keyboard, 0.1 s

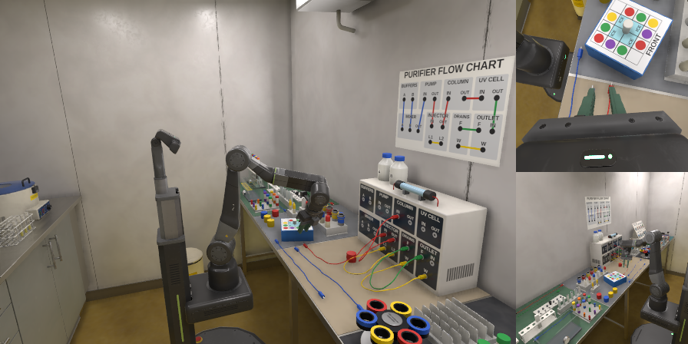R 180 583 1284, -26 87 42, 85 0 52, 26. Base. Camera 683, -1 23 97, 100 4 0

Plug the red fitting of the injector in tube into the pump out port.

> d2 f8 w3 e2
